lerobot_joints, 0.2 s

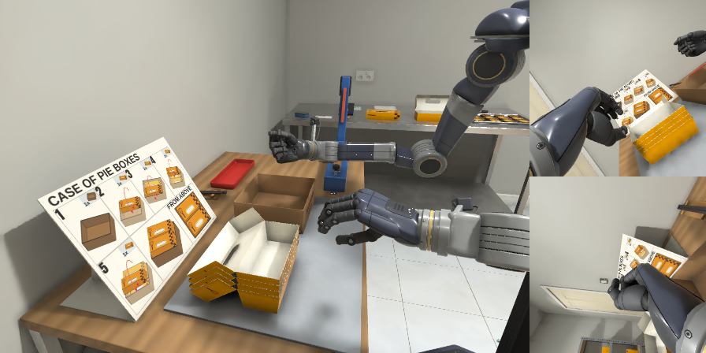R joints 59 26 -37 66 129 -47 11, 602 -357 272, 50 71 50, 86 -45 -23, 0, tips 35 65 102, 20 42 64, 6 40 64, -10 37 59, -22 37 55. L joints 3 16 -7 91 63 -44 -58, 589 35 212, 55 -48 -68, -51 45 -73, 22, tips 15 -28 124, 21 -66 126, 4 -65 125, -12 -66 122, -28 -68 109. Torso joints 687. Base. Camera 799 464 514, -18 -90 -39, -98 20 -2
{"right_j1.pos": 59.3, "right_j2.pos": 25.7, "right_j3.pos": -36.6, "right_j4.pos": 65.7, "right_j5.pos": 128.7, "right_j6.pos": -47.5, "right_j7.pos": 11.1, "right_grip.pos": 0, "right_thumb_x.pos": 34.9, "right_thumb_y.pos": 65.1, "right_thumb_z.pos": 101.8, "right_index_x.pos": 20.3, "right_index_y.pos": 41.9, "right_index_z.pos": 63.7, "right_middle_x.pos": 5.6, "right_middle_y.pos": 40.0, "right_middle_z.pos": 63.8, "right_ring_x.pos": -10.1, "right_ring_y.pos": 37.4, "right_ring_z.pos": 58.5, "right_little_x.pos": -21.7, "right_little_y.pos": 37.4, "right_little_z.pos": 54.6, "left_j1.pos": 3.3, "left_j2.pos": 16.3, "left_j3.pos": -6.6, "left_j4.pos": 90.9, "left_j5.pos": 63.1, "left_j6.pos": -43.7, "left_j7.pos": -57.5, "left_grip.pos": 23, "left_thumb_x.pos": 15.2, "left_thumb_y.pos": -28.2, "left_thumb_z.pos": 124.3, "left_index_x.pos": 21.0, "left_index_y.pos": -65.7, "left_index_z.pos": 125.5, "left_middle_x.pos": 4.1, "left_middle_y.pos": -65.3, "left_middle_z.pos": 125.3, "left_ring_x.pos": -12.4, "left_ring_y.pos": -66.1, "left_ring_z.pos": 121.7, "left_little_x.pos": -27.7, "left_little_y.pos": -67.6, "left_little_z.pos": 109.3, "t1.pos": 687.5, "forward.pos": 0.0, "left.pos": 0.0, "turn_left.pos": 0.0}

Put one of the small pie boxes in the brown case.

{"right_j1.pos": 59.3, "right_j2.pos": 25.7, "right_j3.pos": -36.6, "right_j4.pos": 65.7, "right_j5.pos": 128.7, "right_j6.pos": -47.4, "right_j7.pos": 11.1, "right_grip.pos": 0, "right_thumb_x.pos": 35.2, "right_thumb_y.pos": 65.4, "right_thumb_z.pos": 101.7, "right_index_x.pos": 20.3, "right_index_y.pos": 41.8, "right_index_z.pos": 63.6, "right_middle_x.pos": 5.6, "right_middle_y.pos": 40.0, "right_middle_z.pos": 63.7, "right_ring_x.pos": -10.2, "right_ring_y.pos": 37.5, "right_ring_z.pos": 58.5, "right_little_x.pos": -21.6, "right_little_y.pos": 37.5, "right_little_z.pos": 54.9, "left_j1.pos": 3.3, "left_j2.pos": 16.3, "left_j3.pos": -6.6, "left_j4.pos": 90.9, "left_j5.pos": 63.2, "left_j6.pos": -43.7, "left_j7.pos": -57.5, "left_grip.pos": 23, "left_thumb_x.pos": 15.1, "left_thumb_y.pos": -28.1, "left_thumb_z.pos": 124.3, "left_index_x.pos": 21.0, "left_index_y.pos": -65.7, "left_index_z.pos": 125.1, "left_middle_x.pos": 4.1, "left_middle_y.pos": -65.6, "left_middle_z.pos": 125.4, "left_ring_x.pos": -12.5, "left_ring_y.pos": -66.4, "left_ring_z.pos": 121.7, "left_little_x.pos": -27.6, "left_little_y.pos": -67.7, "left_little_z.pos": 109.1, "t1.pos": 687.5, "forward.pos": -0.3, "left.pos": -56.0, "turn_left.pos": 3.7}
